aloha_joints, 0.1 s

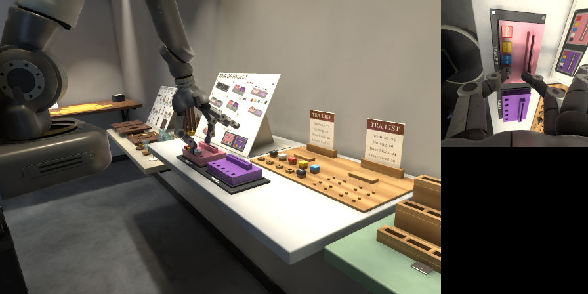R joints 21 25 38 129 -50 34 53, 502 89 75, 17 -3 -99, 97 -19 17, 28, tips 0 -27 176, 30 123 158, 0 24 178, -30 124 157. Torso joints 783. Base. Camera -45 -681 327, 61 74 -29, 76 -65 -7
[0.359, 0.428, 0.670, 2.243, -0.878, 0.587, 0.926, 0.18, 0.000, -0.027, 0.176, 0.030, 0.123, 0.158, 0.000, 0.024, 0.178, -0.030, 0.124, 0.157, 0.783, 0.000, 0.000, 0.000]

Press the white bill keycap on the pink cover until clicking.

[0.290, 0.449, 0.595, 2.243, -0.960, 0.532, 1.024, 0.18, 0.000, -0.027, 0.176, 0.030, 0.125, 0.157, 0.000, 0.025, 0.178, -0.030, 0.124, 0.158, 0.783, 0.000, 0.000, 0.000]
